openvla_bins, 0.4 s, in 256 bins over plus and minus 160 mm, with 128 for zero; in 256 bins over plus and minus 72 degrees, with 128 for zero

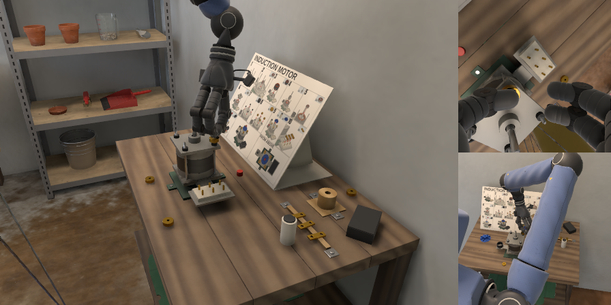R -43 -43 878, -14 98 15, -34 9 -94, 31, tips 0 -30 161, 15 23 160, -15 23 160. Base. Camera 542, 0 -88 -47

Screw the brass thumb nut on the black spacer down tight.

136 128 147 161 82 100 43 128 133 126 128 128 128 128 128 128 128 128 128
